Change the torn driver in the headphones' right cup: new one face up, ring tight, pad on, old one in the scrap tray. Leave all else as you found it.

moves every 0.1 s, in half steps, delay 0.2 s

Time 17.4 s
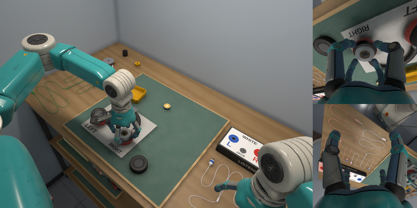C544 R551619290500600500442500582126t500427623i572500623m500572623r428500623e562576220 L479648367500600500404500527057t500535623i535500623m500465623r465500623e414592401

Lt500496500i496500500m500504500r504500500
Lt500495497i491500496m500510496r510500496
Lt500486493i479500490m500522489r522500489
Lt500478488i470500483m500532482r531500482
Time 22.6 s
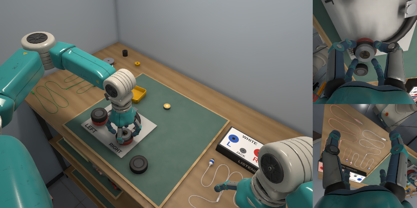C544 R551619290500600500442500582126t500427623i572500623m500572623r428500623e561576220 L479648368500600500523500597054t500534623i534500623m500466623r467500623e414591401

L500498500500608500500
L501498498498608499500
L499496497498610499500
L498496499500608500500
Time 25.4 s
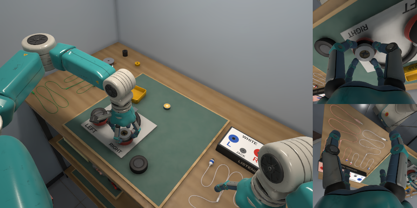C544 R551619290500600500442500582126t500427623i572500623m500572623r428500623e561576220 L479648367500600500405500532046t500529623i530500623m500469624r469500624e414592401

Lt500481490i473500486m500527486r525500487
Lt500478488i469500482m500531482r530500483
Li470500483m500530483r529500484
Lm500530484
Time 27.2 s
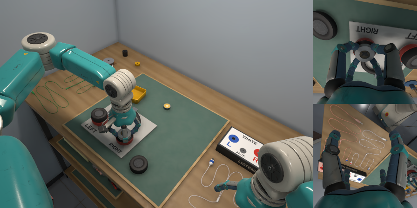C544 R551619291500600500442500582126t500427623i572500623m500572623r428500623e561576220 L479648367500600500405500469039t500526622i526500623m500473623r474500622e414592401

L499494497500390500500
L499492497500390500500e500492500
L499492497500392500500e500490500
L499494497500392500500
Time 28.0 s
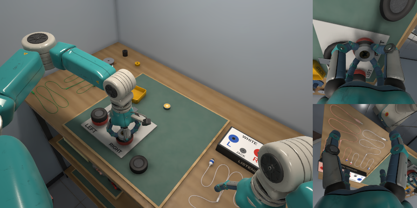C544 R551619291500600500442500582126t500427623i572500623m500572623r428500623e562576220 L479648367500600500538500408039t500526622i526500623m500473623r474500622e415591401

L501492498500392500500e503490499
L501492498500390500500
L501492498500390500500
L501492498500392500500
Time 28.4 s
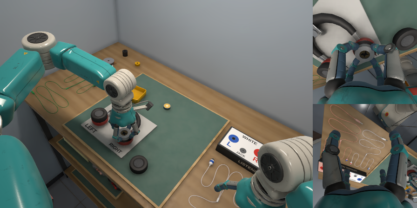C544 R551619291500600500442500582126t500427623i572500623m500572623r428500623e561576220 L479648367500600500594500465039t500525622i526500623m500473623r474500622e415591401

L501492498502392501500
L501492498501390498500
L501492498501390498500
L498492499500390500500
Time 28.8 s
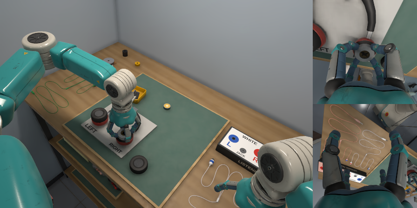C544 R551619291500600500442500582126t500427623i572500623m500572623r428500623e561576220 L479648367499600500589500545039t500525622i526500623m500473623r474500622e415591401

L498492499500392500500e497492501
L498492499500392500500e501488498
L498492499500390500500
L498494499500390500500
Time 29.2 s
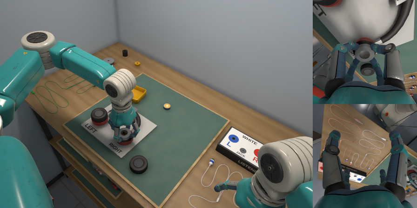C544 R551620291500600500442500582126t500427623i572500623m500572623r428500623e562576220 L479648367500600500528500596039t500526622i526500623m500473623r474500622e414590401

L498492499500392500500
L498492499500400500500t500484493i477501489m501523489r522501490
L498492499502436501500t500494498i491500497m500508497r508500497
Lt500501500i501500500m500499500r499500500
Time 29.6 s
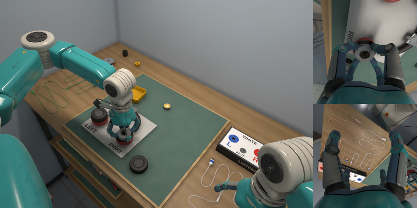C544 R551620291500600500442500582126t500427623i572500623m500572623r428500623e561576220 L479648367500600500457500590039t500526622i526500623m500473623r474500622e414590401

Lt500502500i502500500m500498500r498500500
Lt500503500i503500500m500497500r497500500
L498496499t500504500i503500500m500497500r496500500
Lt500504500i504500500m500496500r496500500
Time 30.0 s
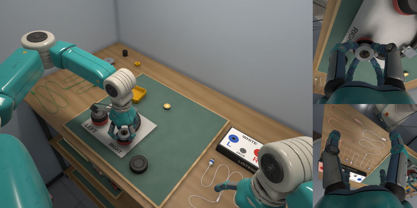C544 R551619291500600500442500582126t500427623i572500623m500572623r428500623e561575220 L479647368500600500434500575044t500528623i529500623m500471623r472500623e415590401

Lt500504500
Lr498500500
hold
L499498497500506500500r499500500
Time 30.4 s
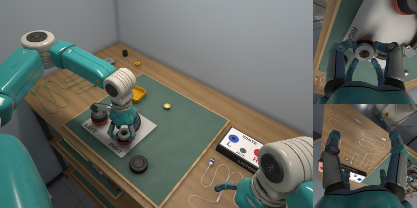C544 R551619290500600500442500582126t500427623i572500623m500572623r428500623e561575220 L479647368500600500434499575052t500533623i533500623m500467623r468500623e415590401

L499498497500538500500
L498498499500574500500
L498496499498590499500
L498496499498592499500
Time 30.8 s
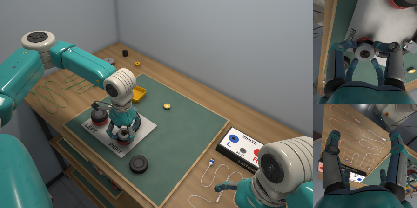C544 R551619290500600500442500582126t500427623i572500623m500572623r428500623e561575220 L479647367500600500450499587054t500533623i533500623m500466623r467500623e415590401

L500496500501592498500e500494500
L500498500501592498500
L499496497500592500500
L496496498500588500500
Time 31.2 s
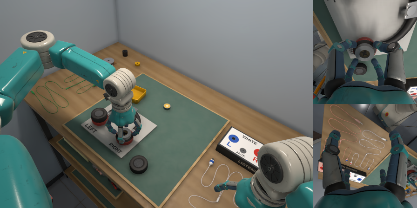C544 R551620290500600500442500582126t500427623i572500623m500572623r428500623e562576220 L479647367500600500517500598054t500533623i533500623m500466623r467500623e414590401

L496498498500554500500
L498498499500518500500
hold
Lt500496500i496500500m500504500r504500500
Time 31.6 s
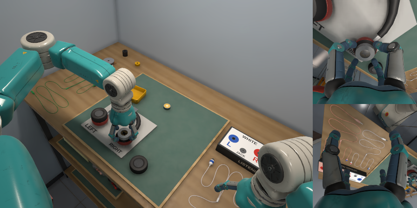C544 R551619290500600500442500582126t500427623i572500623m500572623r428500623e561576220 L479647367500600500563500578054t500533623i533500623m500466623r467500623e414590401

Lt500489500i488500500m500512500r511500500
Lt500489500m500512500r511500500
Lt500495499i492500498m500508498r508500498
Lt500488494i482500491m500518491r518500492
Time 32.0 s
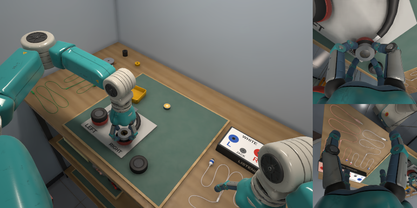C544 R551619290500600500442500582126t500427623i572500623m500572623r428500623e562576220 L479647367500600500563500578043t500528623i528500624m500472624r472500623e414590401

Lt500480489i471500483m500529483r529500484
Lt500479489i470500483m500530483r530500483
Li471500484m500529484r529500484
Lm500528485
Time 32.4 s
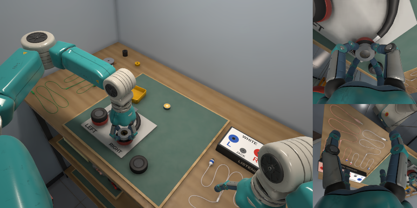C544 R551619291500600500442500582126t500427623i572500623m500572623r428500623e561576220 L479647367500600500563500578040t500527622i526500622m500474622r473500623e414590401

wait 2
L498494499500462500500
L498494499500424500500
L499494497500410500500
L499494497502410501500
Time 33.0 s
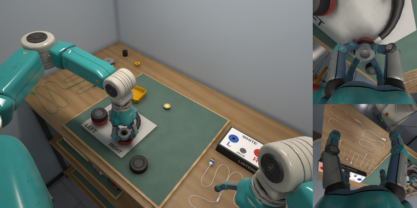C544 R551619291500600500442500582126t500427623i572500623m500572623r428500623e561576220 L479647367500600500546500589039t500526622i526500622m500474622r474500622e414590401

L499494497502410501500e502494501
L499494497501410498500
L498494499500410500500
L498494499500416500500
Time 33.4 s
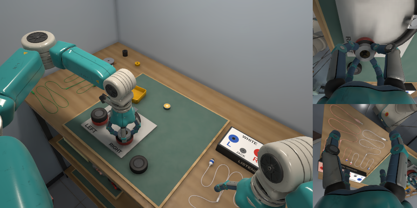C544 R551620291500600500442500582126t500427623i572500623m500572623r428500623e562576220 L479647367500600500480500598039t500527622i526500622m500474622r474500622e415590401

L499490497500446500500
L498490499
L500492500
hold
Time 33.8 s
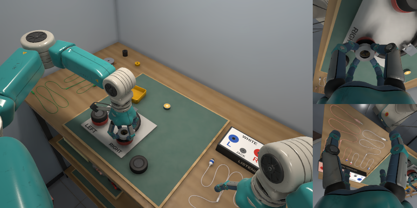C544 R551619290500600500442500582126t500427623i572500623m500572623r428500623e562577220 L479646367500600500436500577039t500526622i526500622m500474622r474500622e415590401

L498496499
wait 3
L498500499
hold
hold
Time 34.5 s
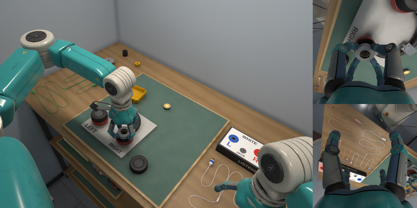C544 R551619290500600500442500582126t500427623i572500623m500572623r428500623e562577221 L479646367500600500436500577039t500526622i526500622m500474622r474500622e414589401

hold
L498486499
L503476499
L521478495
L543488491500502500500
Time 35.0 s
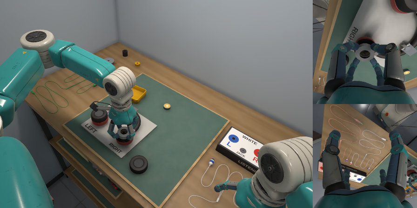C544 R551619291500600500442500582126t500427623i572500623m500572623r428500623e562577221 L479645367500600500436500577039t500526622i526500622m500474622r474500622e414589401

L564502490
L578512488500502500500
L582522486500504500500e579516477
L577530486
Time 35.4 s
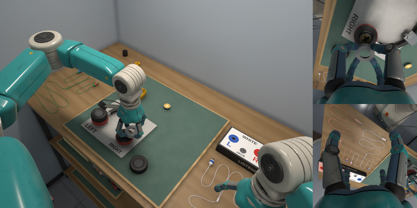C544 R551619290500600500442500582126t500427623i572500623m500572623r428500623e562577221 L486643366500600500437500578039t500526622i526500622m500474622r474500622e423590399

L557536489501502498500
L535540493501502498500
L515532497
L503524499i471501485r529501484
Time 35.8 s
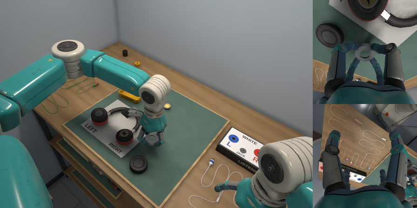C544 R551619290500600500442500582126t500427623i572500623m500572623r428500623e561576220 L504650363499600500439500579039t500526622i526500622m500474622r474500622e439594394

L498516499i471501485r529501484
L498510499i471501485r529501484
Li471501484r529501484
Lt500485494i477501490m500522490r523501490
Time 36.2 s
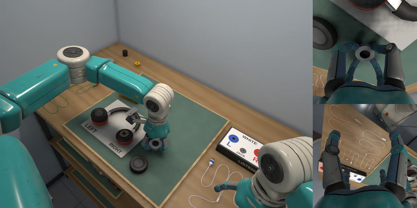C544 R551619290500600500442500582126t500427623i572500623m500572623r428500623e561576220 L506656363500600500439500579039t500526622i526500622m500474622r474500622e440598393

Lt500495498i492500497m500508497r508500497
Lt500501500i501500500m500499500r499500500
Lt500502500i502500500m500498500r498500500
Lt500503500i503500500m500497500r497500500
Lt500504500i503500500m500497500r497500500
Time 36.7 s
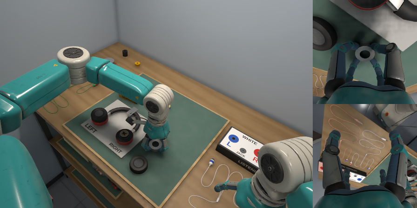C544 R551619290500600500442500582126t500427623i572500623m500572623r428500623e561576220 L506657363500600500439500579042t500528622i528500623m500473623r472500623e440598393

Lt500505500i506500500m500494500r494500500
hold
hold
Lt500501500
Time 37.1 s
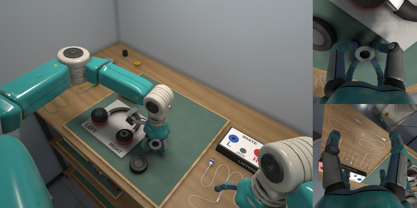C544 R551619290500600500442500582126t500427623i572500623m500572623r428500623e562576220 L506657363500600500439500579050t500532622i531500623m500469623r469500623e440598393

Lt500501501
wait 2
L498488499
L498478499
L498476499
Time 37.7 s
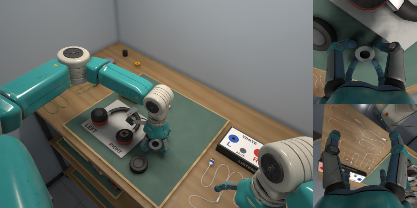C544 R551619290500600500442500582126t500427623i572500623m500572623r428500623e561576220 L506657363500600500439500579057t500535623i535500623m500465623r465500623e440598393

L498478499t500496500i497500501m500503501r503500501
L488472501500502500500t500495500i496500501m500504501r504500501
L474466502t500495500i495500500m500504500r504500500
L450462506500502500500t500495500i494500500m500506500r505500500
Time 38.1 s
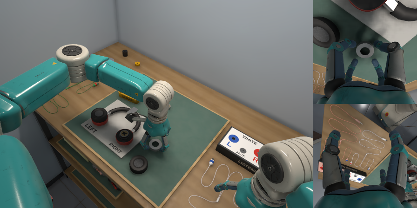C544 R551619290500600500442500582126t500427623i572500623m500572623r428500623e561576220 L506653363500600500439500579056t500534623i535500623m500465623r465500623e440596394

L429462511500504500500t500498499i496500499m500504499r503500499
L415470513500504500500t500494499i492500498m500509498r509500498
L410478513500504500500t500499500i498500500m500502500r502500500
L423490510t500496499i494500498m500506498r506500498
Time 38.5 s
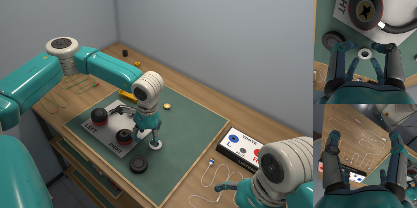C544 R551619290500600500442500582126t500427623i572500623m500572623r428500623e561576220 L496645364500600500441500581044t500528623i529500623m500471623r470500623e431592397

L444502508499502502500t500501501i502500501m500498501r499500501
L470512505
L490518502
L498516499t500501500
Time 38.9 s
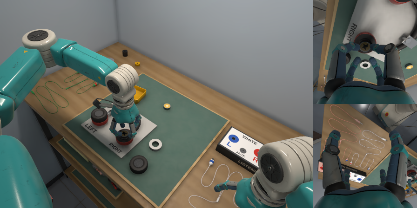C544 R551619290500600500442500582126t500427623i572500623m500572623r428500623e562576220 L480644367500600500443500582036t500525622i524500622m500476622r475500622e415589400

L499510497
L498504499
hold
hold
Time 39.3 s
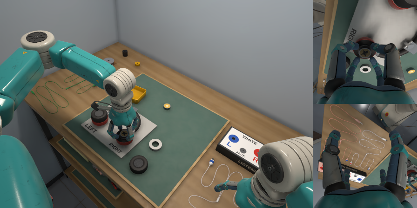C544 R551619291500600500442500582126t500427623i572500623m500572623r428500623e561576220 L479647367500600500443500582040t500527623i527500623m500473623r473500623e414590401

Lt500496500i496500500m500504500r504500500
Lt500488500i488500500m500512500r512500500
Lt500488500i488500500m500512500r512500500
Lt500496499i497500499m500503499r503500499
Lt500496497i493500496m500507496r507500496
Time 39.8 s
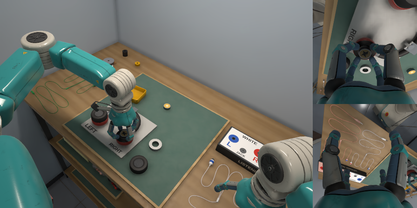C544 R551619290500600500442500582126t500427623i572500623m500572623r428500623e561576220 L479648367500600500443500582033t500523623i524500623m500476623r477500623e414590401

Lt500492495i488500493m500513493r512500493
Lt500490495i486500493m500515493r515500493
Lr514500494
hold
